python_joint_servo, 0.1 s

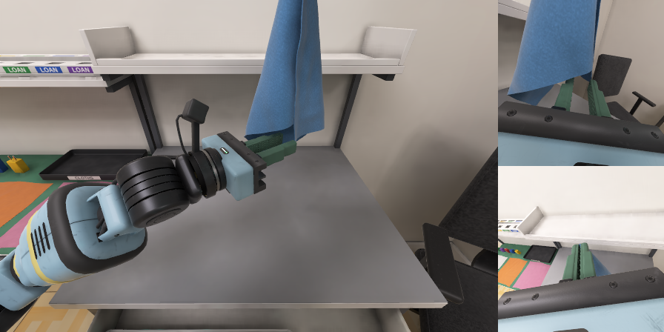R joints 155 27 -62 93 68 -83 47, 579 -71 637, 86 34 -37, 36 -93 0, 2. L joints 94 27 -54 120 33 -36 34, 546 -57 367, 53 -85 3, -85 -53 1, 24. Torso joints 264. Base. Head 0 36. Camera 244 0 539, 81 0 -59, 0 -100 0
right.servo_j([2.699, 0.464, -1.077, 1.620, 1.188, -1.451, 0.823])
right.gripper.move(0.002)
left.servo_j([1.641, 0.463, -0.937, 2.096, 0.583, -0.622, 0.592])
left.gripper.move(0.024)
torso.move(0.264)
base.move(0.000, 0.000, 0.000)
head.move(-0.001, 0.627)

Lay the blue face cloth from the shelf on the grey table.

right.servo_j([2.725, 0.445, -1.098, 1.614, 1.155, -1.499, 0.878])
right.gripper.move(0.000)
head.move(-0.002, 0.630)
